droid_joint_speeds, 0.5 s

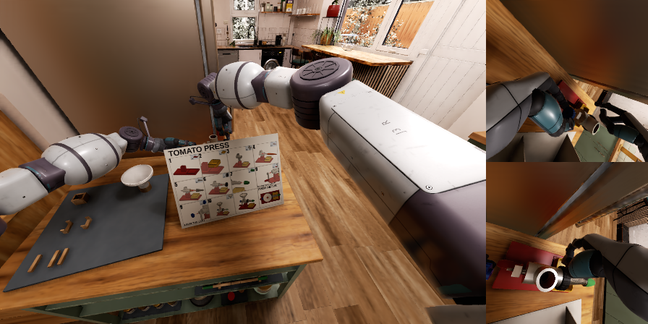R joints 123 7 -112 48 -88 85 -119, 906 -44 149, -48 -4 -88, 80 -44 -42, 0, tips 44 96 117, 41 136 150, 8 50 80. L joints 99 40 -85 64 139 -53 66, 897 124 132, -12 -99 -1, -48 5 87, 12, tips 22 -35 152, 23 -80 154, 9 -56 79. Torso joints 449. Base. Head -10 41. Camera 215 -14 594, 75 -13 -66, -17 -99 0

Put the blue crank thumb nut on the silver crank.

[0.00, 0.00, 0.00, 0.00, 0.00, 0.00, 0.00, 1.00, 0.000, 0.000, 0.000, 0.000, 0.000, 0.000, 0.000, 0.000, 0.000, 0.06, -0.08, -0.11, -0.09, 0.05, -0.05, 0.17, 1.00, 0.002, -0.002, 0.001, 0.000, 0.000, 0.000, 0.000, 0.000, 0.000, -0.001, 0.000, 0.000, 0.000, 0.00, 0.00]
